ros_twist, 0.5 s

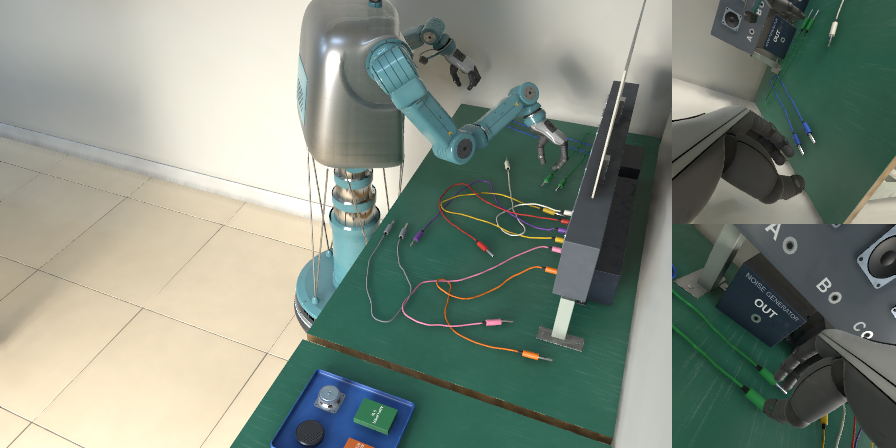R 566 -187 63, -2 -8 -100, 67 -74 5, 24, tips 15 27 124, 21 66 125, 4 66 126. L 440 240 133, 23 25 -94, -73 68 0, 25, tips 15 -27 124, 21 -66 125, 4 -67 125. Base. Camera -293 -1661 1114, 11 78 -62, 98 -17 -4

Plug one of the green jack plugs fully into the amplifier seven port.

right_twist: {linear: {x: 0.011, y: -0.001, z: -0.073}, angular: {x: 0.00, y: 0.00, z: 0.00}}
right_gripper: {position: 0.024}
right_thumb: {thumb_x: 0.000, thumb_y: 0.000, thumb_z: 0.000}
right_index: {index_x: 0.000, index_y: 0.000, index_z: 0.000}
right_middle: {middle_x: 0.000, middle_y: 0.000, middle_z: 0.000}
left_twist: {linear: {x: 0.000, y: 0.000, z: 0.000}, angular: {x: 0.00, y: 0.00, z: 0.00}}
left_gripper: {position: 0.024}
left_thumb: {thumb_x: 0.000, thumb_y: 0.000, thumb_z: 0.000}
left_index: {index_x: 0.000, index_y: 0.000, index_z: 0.000}
left_middle: {middle_x: 0.000, middle_y: 0.000, middle_z: 0.000}
cmd_vel: {linear: {x: 0.000, y: 0.000}, angular: {z: 0.000}}
